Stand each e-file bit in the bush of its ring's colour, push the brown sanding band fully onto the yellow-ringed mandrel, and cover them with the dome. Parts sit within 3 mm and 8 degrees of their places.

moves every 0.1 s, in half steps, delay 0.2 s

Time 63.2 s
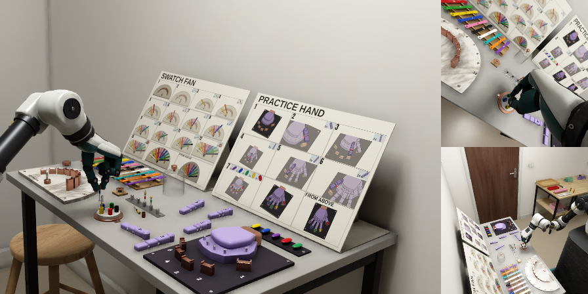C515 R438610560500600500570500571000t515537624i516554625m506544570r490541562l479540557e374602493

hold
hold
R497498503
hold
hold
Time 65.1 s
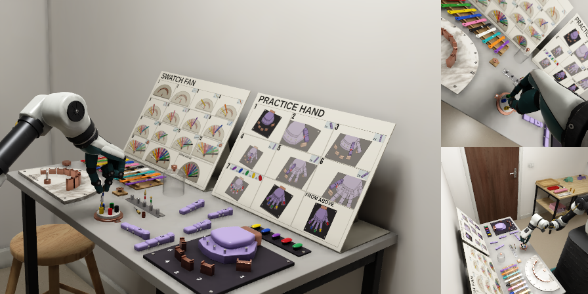C515 R440612561500600500570500571000t515537624i516554625m506544570r490541562l479540557e375601494

R496510501
R496510501
R497510500
R496508499
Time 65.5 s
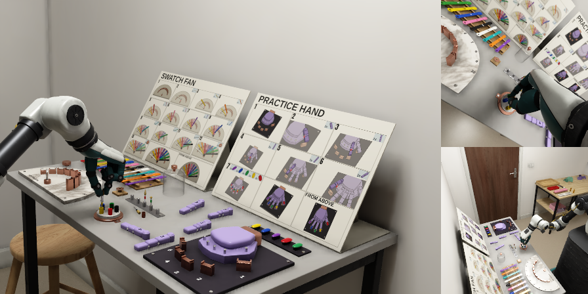C515 R440614561500600500570500571000t515537624i516554625m506544570r490541562l479540557e373602494

hold
hold
hold
Rt501501500i500499500
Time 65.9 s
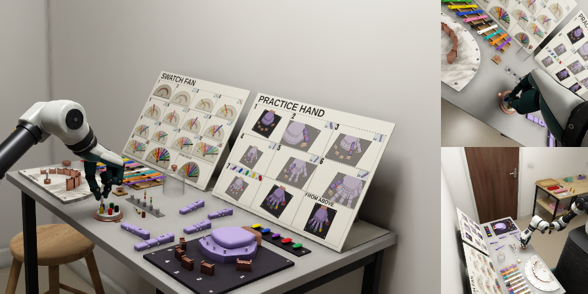C515 R440615560500600500570500571000t515537624i516554625m506544570r490541562l479540557e372602493

Rt500501500i500499500
Rt500498500i500502500
Rt500496500i500504500
Rt500496500
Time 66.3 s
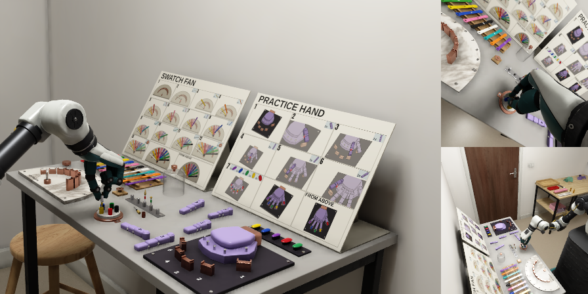C515 R440615560500600500570500571000t515537624i516555625m506544570r490541562l479540557e372602493

Ri499505500m500500501r500500501l500500501
Ri499504500m500500502r500500502
Rt500499500m500500502l500500502
R499490501m500500502r500500502
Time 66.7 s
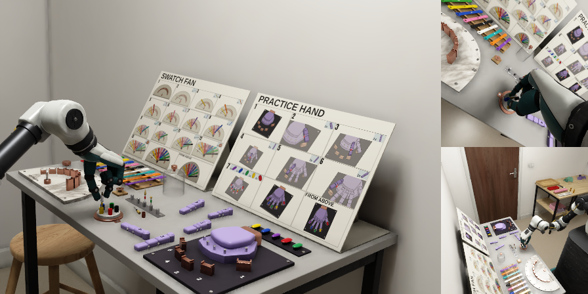C515 R440615560500600500570500571003t515533624i516559625m506544571r490541563l478540557e372602493

R500472503i500501500m500500502
R511460506500498500500i500501500l500499501
R542460515500492500500r500499501
R571470523500484500500
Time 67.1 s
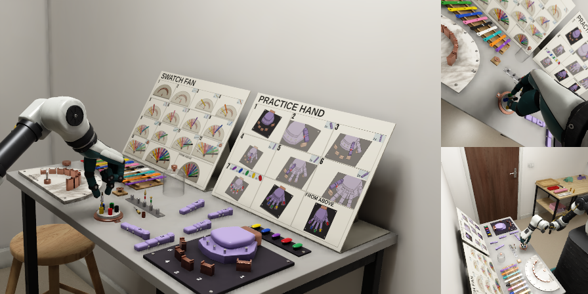C515 R440613561500600500570500571005t515532624i516561625m506544573r490541565l478540559e373602493

R594482531500480500500l501500500
R596496532500480500500
R589506530501482499500
R569516525501482499500
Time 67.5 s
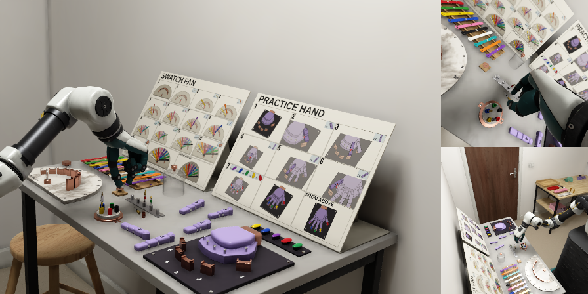C515 R454608565500600500563501578005t515532624i516562625m506544574r490540566l479539560e386597497

R542530515500482497500
R520538506500484497500
R504536501
R499526499500496500500
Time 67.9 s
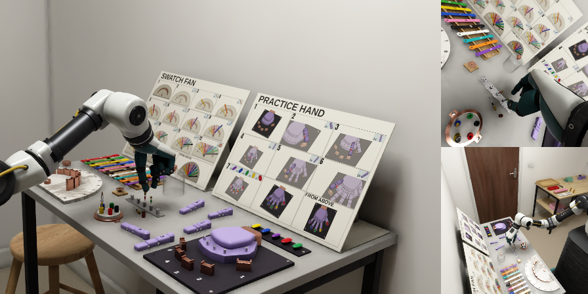C515 R467613569500600500552500585005t515532624i516562625m506544574r491540566l479539559e394593506

hold
hold
hold
hold
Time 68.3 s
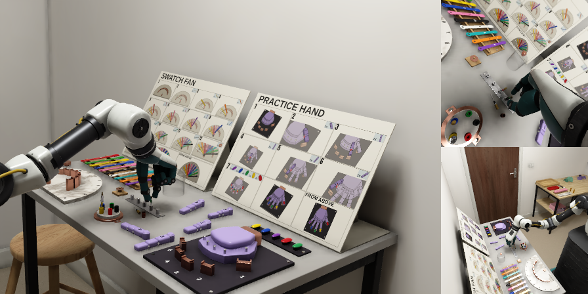C515 R467618569500600500550500587005t515532624i516562625m506544574r491540566l479539559e394594506

hold
hold
hold
R496494501
hold
R497496500
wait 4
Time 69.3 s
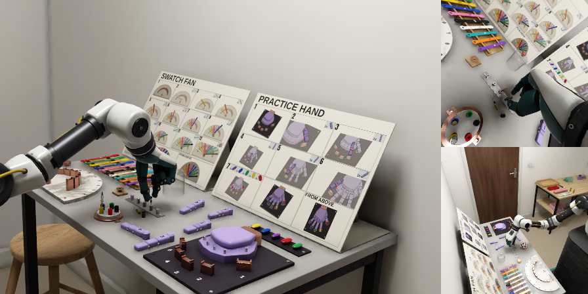C515 R467617569500600500550500587005t515532624i516562625m506544574r491540566l479539559e394594506

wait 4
Rt500504500i500496500
hold
Ri500496500
Rt500503500i500496500
Rt500501500i500498500m500499499r500500499l500500499
Rt500502500i500498500m500499500r499500500l500500501
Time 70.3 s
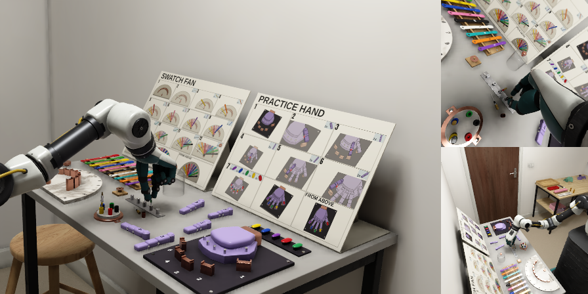C515 R467617569500600500550500587000t515536624i516558625m506544574r491540566l479539559e394594506

Ri500497499r500500499l500500499
Rm500500499r500501498
Rt500502499m500500498l500500498
Rm500500497r500501498
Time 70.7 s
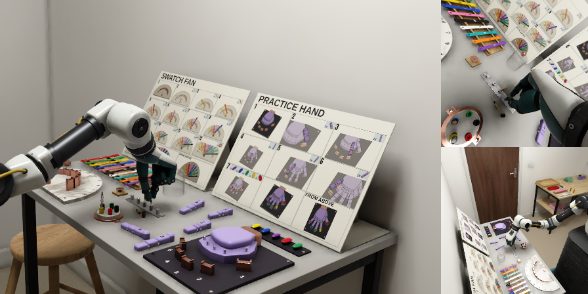C515 R467617569500600500550500587000t515537624i516556625m507543574r490540566l479539559e394594506

Rl500501498
hold
Rr500500499
hold
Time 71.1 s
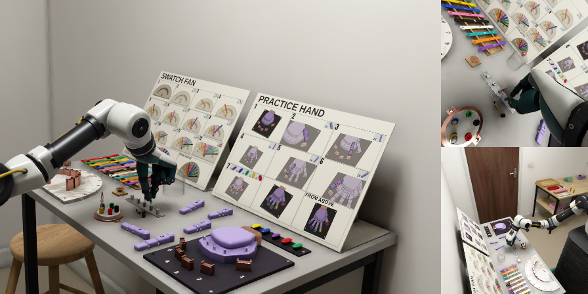C515 R467617569500600500550500587000t515537624i516555625m507543571r490541563l479540556e394594506

hold
R497496503
hold
R497490503
R499484501
R497476500
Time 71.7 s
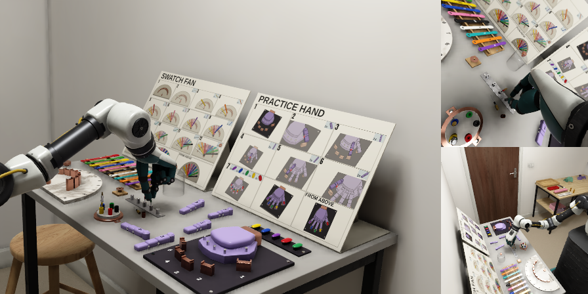C515 R467617569500600500550500587000t515537624i516555625m507543571r490541562l479540556e394594506

R496472499500498500500
R489464497500486500500
R479460496500472500500
R453468487501462499500i500499500
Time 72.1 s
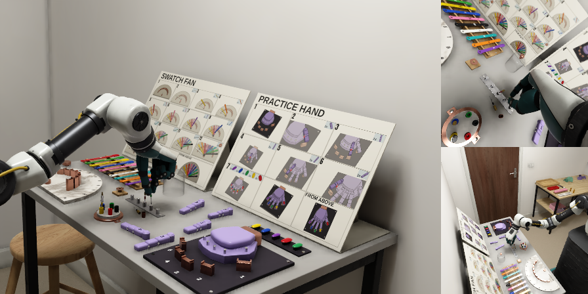C515 R467613569500600500549500587000t515538623i516554625m507543571r490541562l479540556e395593506

R431482478500460500500
R432492480500468500500t500499500i500501500m500500503r500499503l500499503
R461494488t500500501i500500499m500500502r500500502l500499502
Ri500499500m500501500r500500501l500500501
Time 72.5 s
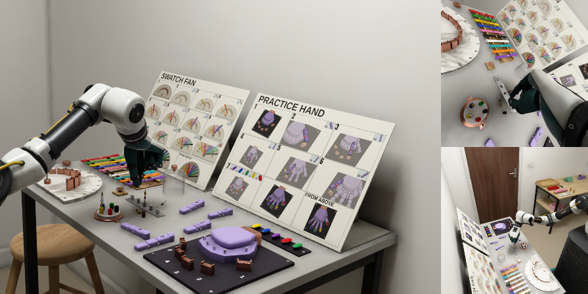C515 R458609566500600500527500596000t515539623i516553625m507543571r490541562l479540556e396590497

Ri500499500m500500498r500500499l501500499
R499498501500500500500i500500501m500500498r500500498
R507494504500508500500t500499499i500502500m500500499r500500499
R518492507500518500500t500496500i499505501m500500502r500500501l500500501
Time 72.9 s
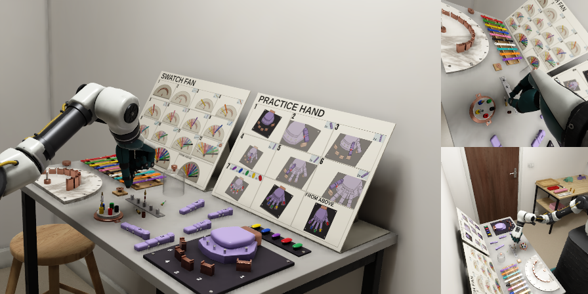C515 R455608565500600500522500597000t515539624i517553625m507544571r490540564l479539558e396589493

R534494512500526500500t500494500i499508500m500500503r500500502l500500502
R545496515500528500500t500494501i499507501
R547498516500530500500m500500502r500500502
R541502513499530499500
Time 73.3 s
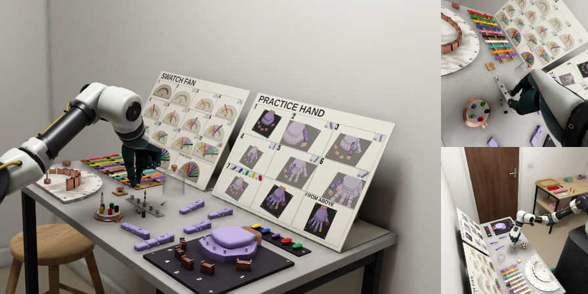C515 R460608567500600500534500594001t515534624i516559625m507543573r491540565l479539559e396590496

R527508510499522499500i500501500
R513512504
R501508501
hold
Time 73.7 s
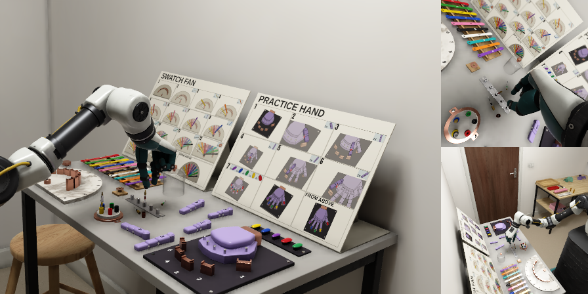C515 R467610569500600500549500587005t515532625i516562626m507544574r491540566l479539559e396592505

R497498500
hold
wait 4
R494478503
R491464508500502500500
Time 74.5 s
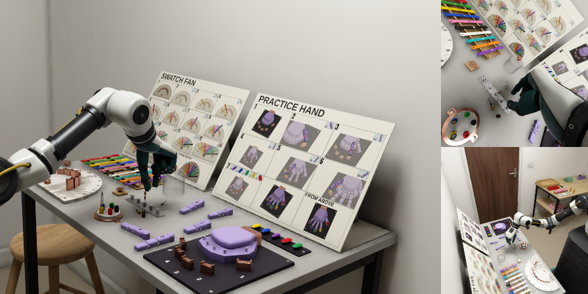C515 R467611569500600500549500587006t515532625i516562626m507544574r491540566l479539559e396592506

R480476522500506500500
R469508534500510500500
R474538528500512500500
R486548514500512500500
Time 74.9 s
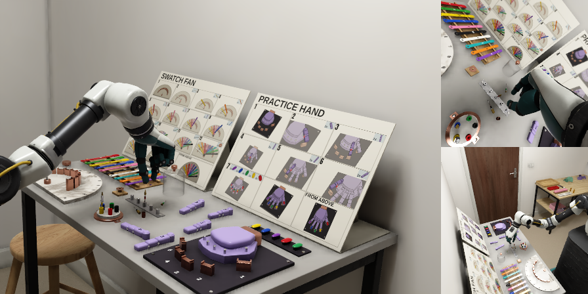C515 R465607572500600500552500586006t515532625i516562626m507544574r491540566l479539559e396592508

R496544501
R499532499
R497516500
R499502501501500499500
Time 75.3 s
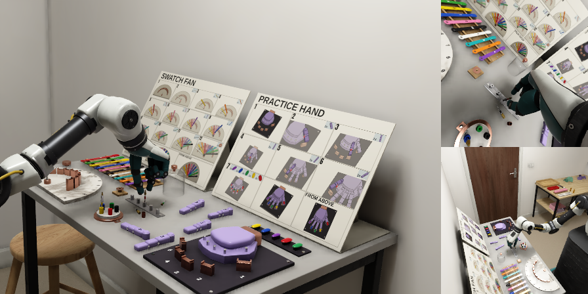C515 R463616574500600500557500582006t515532625i516562626m507544574r491540566l479539559e390597513

hold
R497496500
hold
hold
hold
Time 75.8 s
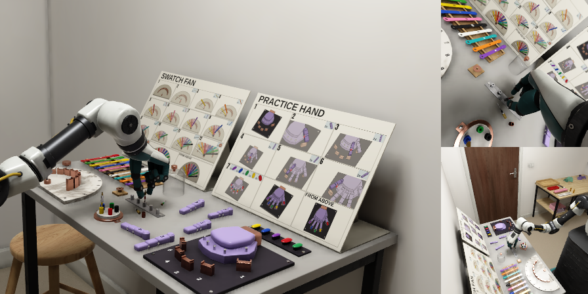C515 R463618574500600500557500582006t515532625i516562626m507544574r491540566l479539559e389598513

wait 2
Rt500506500i500494500
hold
R500496500t500502499i500497499
Rt500504499i501496499m500500498r499500499l500500499
Rt500502500i500499500m499500500r499500500l500500501
R497496500t500502500i500498500m500500499r500500499l500500499
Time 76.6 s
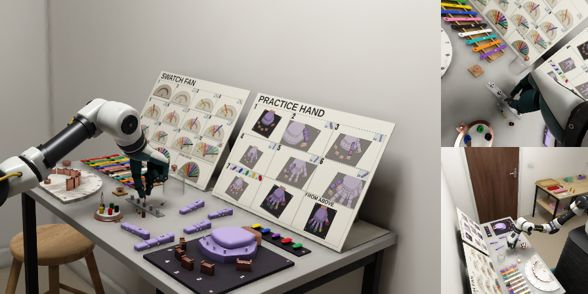C515 R463618574500600500557500582000t515536625i516557626m507544574r491540566l479539559e389598513

Rm500500499r500500498
Rt500503499i500496499m500500498l500500498
Rm500500498r500500498
Rm500500498l500500499
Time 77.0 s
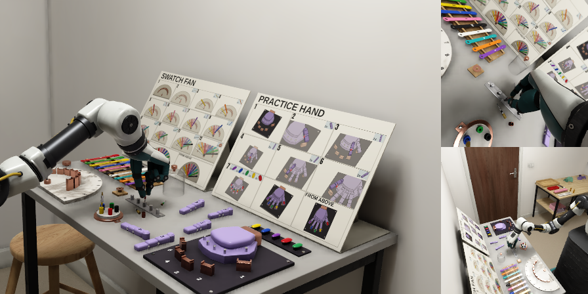C515 R463618574500600500557500582000t515537624i516556625m506544573r490540565l479539558e389598513

Rr500501499
hold
Rl501500499
hold
Ri500498499
R496496501
R496490501
R496484501
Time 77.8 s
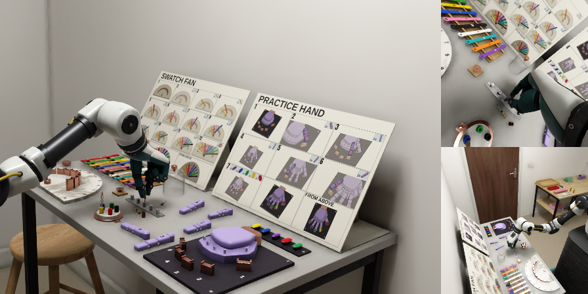C515 R463618574500600500557500582000t515538624i516555625m506544571r490541563l479539556e389598513

R497476500
R496470499
R490462493
R482460481
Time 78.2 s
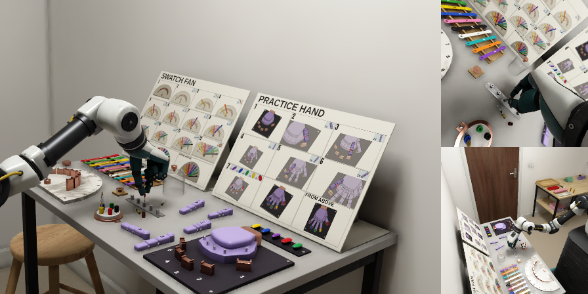C515 R463616574500600500557500582000t515538624i516555625m506544571r490541563l479539556e389597513

R464470460
R447482440
R436492432
R438496434
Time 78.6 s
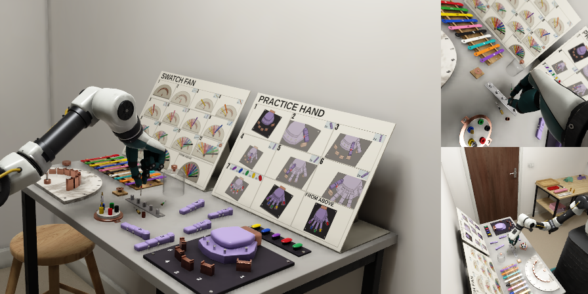C515 R460609571500600500557499582000t515538624i516555625m506544571r490541563l479539556e390596507

R448498447
R458500457
R469504471
R480506483
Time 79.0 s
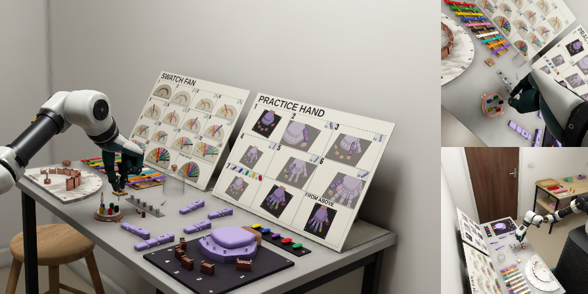C515 R449609558501600500557499582000t515538624i516555625m506544571r490541563l479539556e387590481

R490504493
R497500500499500501500
hold
hold
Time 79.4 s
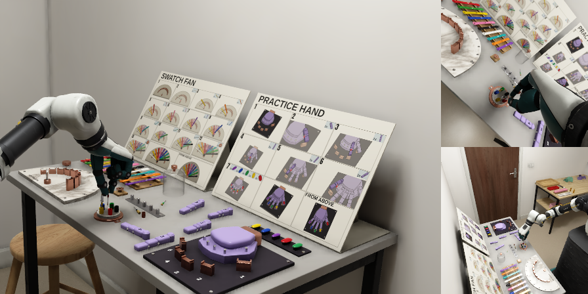C515 R444610554500600500557499582000t515538624i516555625m506544571r490541563l479539556e387583470

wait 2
R499498501
R499500501
R500500503
hold
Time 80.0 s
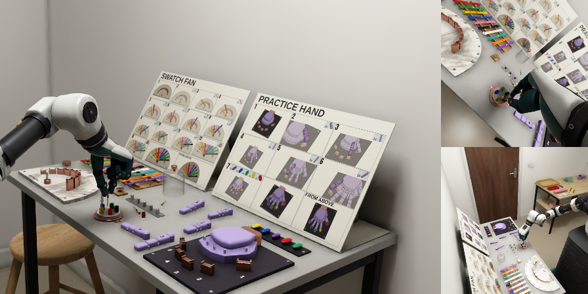C515 R444610554500600500557500582000t515538624i516555625m506544571r490541563l479539556e387584471

hold
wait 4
R501498501
R506500500
R508502500
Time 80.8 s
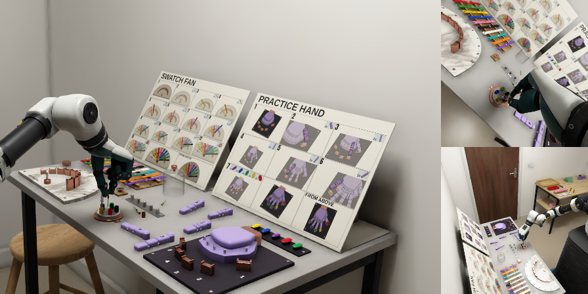C515 R445610554500600500557500582000t515538624i516555625m506544571r490541563l479539556e387584471

R504502501
R500504503
R499506501
R499508501
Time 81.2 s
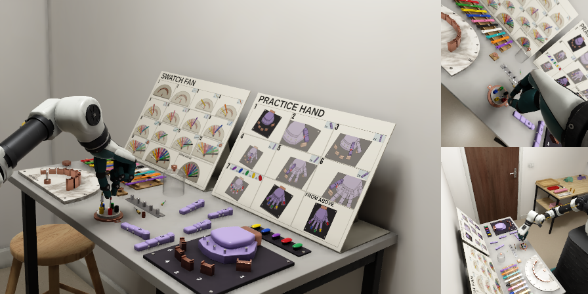C515 R446611554500600500557500582000t515538624i516555625m506544571r490541563l479539556e387584471

R499508501
R497510503
R497510503
R497510503
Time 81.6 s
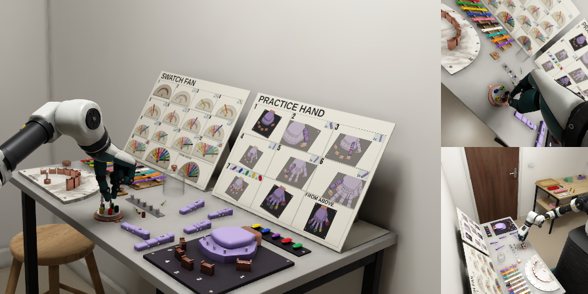C515 R446613554500600500557500582000t515538624i516555625m506544571r490541563l479539556e386586472

R497506503
hold
hold
hold
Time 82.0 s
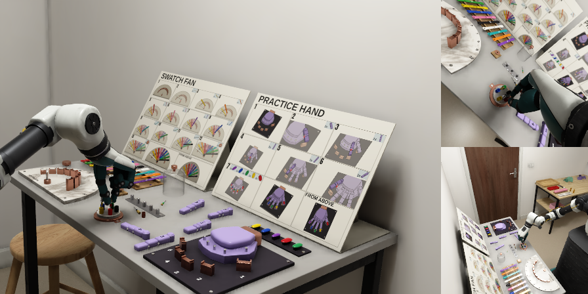C515 R446615554500600500557500582000t515538624i516555625m506544571r490541563l479539556e384588474

Rt500502500i500499500
Rt500501500i500499500
R499496501t500498500i500502500
Rt500496500i500504500
Rt500495500i499505500
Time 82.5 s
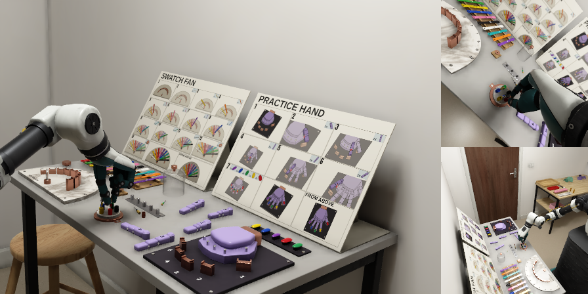C515 R446615554500600500557500582000t515537625i516556626m506544571r490541563l479539556e384588474

Rt500496500m500500501r500500501l500500501
Ri499503500m500500502r500500502l500500502
Rm500500502
Rt500499500m500500502r500500502l500500502
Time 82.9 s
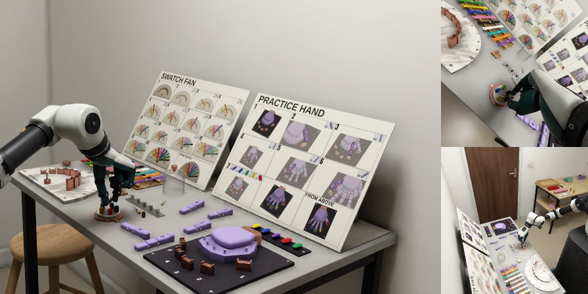C515 R446615554500600500557500582004t515532624i515560626m506544572r490541564l479539557e384588474

Ri500501500
R499490501m500500501r500499501
R499474501
R507462510501508499500
R525460526501522499500
R541468541500534500500
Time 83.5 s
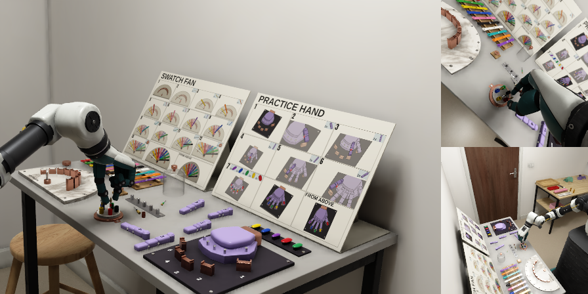C515 R446614554500600500557500582006t515532624i516562625m506544574r490540566l479539559e385586473

R549482550500538500500
R546494550499540499500
R542500543499540499500
R531504531499534499500
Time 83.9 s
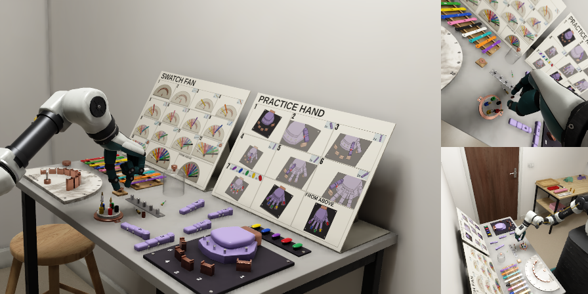C515 R453608560500600501571499570006t515532624i516562625m506544574r490540566l479539559e386595492

R518510519
R506512509
hold
R497500500500500500500
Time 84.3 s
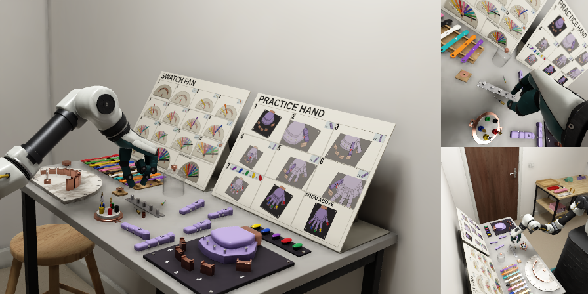C515 R460609567500600500585500553006t515532624i516562625m506544574r490540566l479539559e384600512

hold
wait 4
R497494500
hold
hold
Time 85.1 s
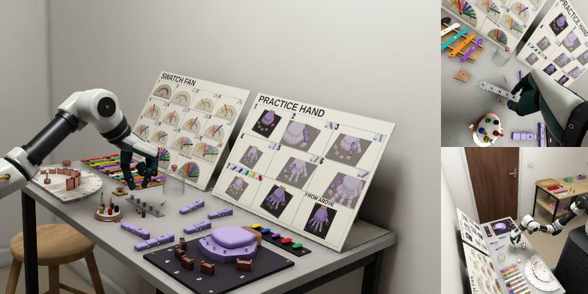C515 R460610567500600500585500553006t515532624i516562625m506544574r490540566l479539559e383601512

hold
Rt500499500i499502500
Rt500491502i499512502
Rt500476502i499526502
Rt501465500i499534500
Rt500466497i500531496
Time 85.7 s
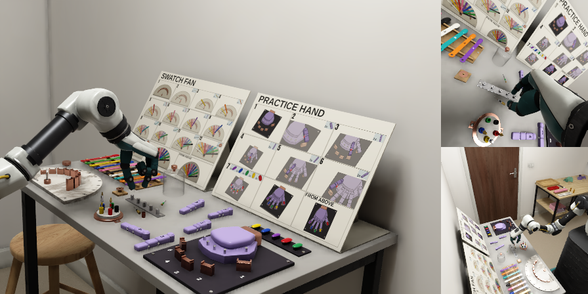C515 R460610567500600500585500553009t515530625i515565626m506544574r490540566l479539559e383600512

Rt500477496i501519496
hold
hold
hold
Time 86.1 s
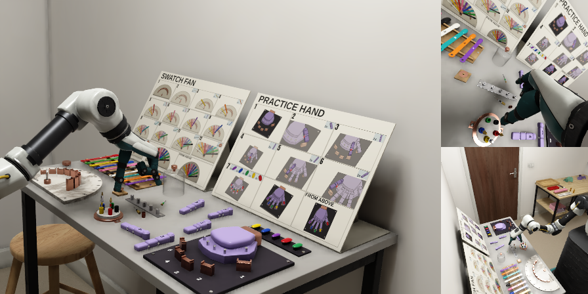C515 R460610567500600500585500553065t515491624i514601625m506544574r490540566l479539559e383600512

Rt500506501i500497501
Rt500516501i500488502
Rt500516499
Rt500513494i500488497
Rt501511488i500490492
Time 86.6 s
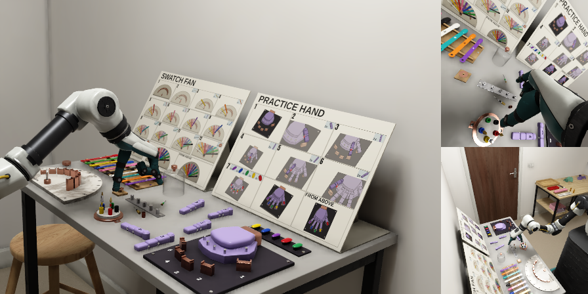C515 R460610567500600500585500553062t515494624i515601625m506544574r490540566l479539559e383600512

Rt501511485i500488485
Rt501512488i501489485
Rt501513493i501490490
Rt501510497i501490496
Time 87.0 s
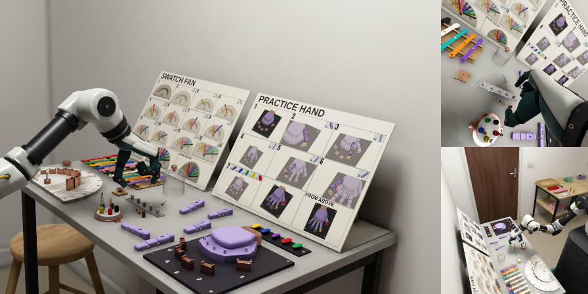C515 R460610567500600500585500553036t516512613i515583618m506544574r490540566l479539559e383600512

Rt501511499i501490499
Rt501507500i502488500
Ri501489500
Rt500504500i500495500
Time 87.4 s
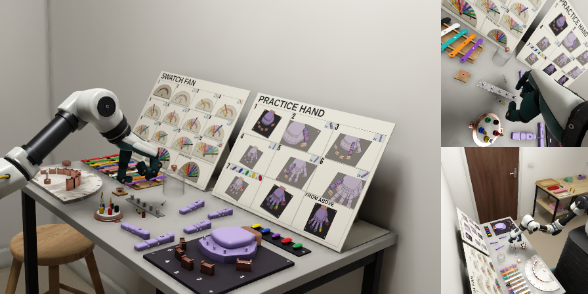C515 R460610567500600500585500553015t517526606i517570608m506544574r490540566l479539559e383600512

Rt500504500i500497500
Rt500496499i501497499
Rt500496500i500498500
Rt500499500
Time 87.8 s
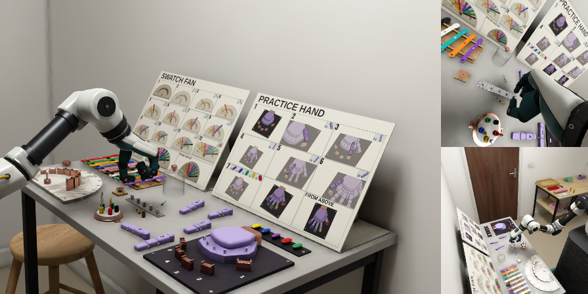C515 R460610567500600500585500553004t517533607i518561608m506544574r490540566l479539559e383600512

Rt500503499i500498499m500500499r500500499l500500499
Rt500505500i500501500m500500501r500500501l501500500
Rt500501499i500499499m499500500r500501500
Rt500501501i500501501m500500501r500500501l500500501
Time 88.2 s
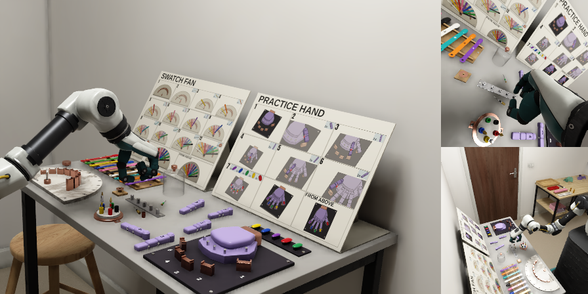C515 R460610567500600500585500553005t517531606i518559608m506544574r490540566l479539559e383600512

Rt500500499i500499500
Rt500503499i500497499m500500497r500500498l500500498
Rt500501500i500501500m499500500r499500500l501500500
Rt500501501i500501500m500500501r499500500
Rm500500502r500500501l500500501
hold
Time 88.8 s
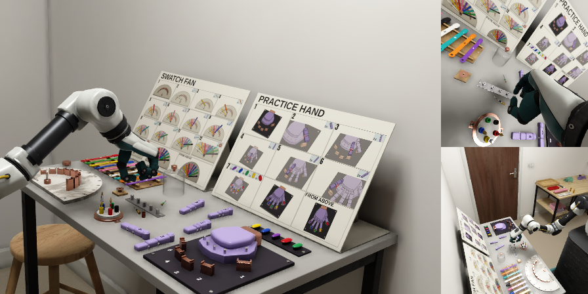C515 R460610567500600500585500553001t518535605i519557607m506544572r490540565l479539558e383600512

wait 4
R497514500
R496534499
R494554497500498500500
R493560499500494500500
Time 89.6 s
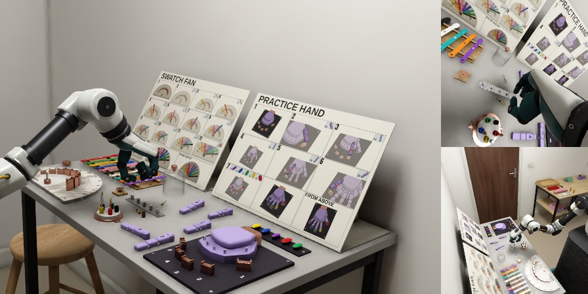C515 R460611567500600500585500553001t518535606i518559608m506544574r490540566l479539559e383601512

R494558500500492500500
R497552500500492500500
R497540500
R497528500
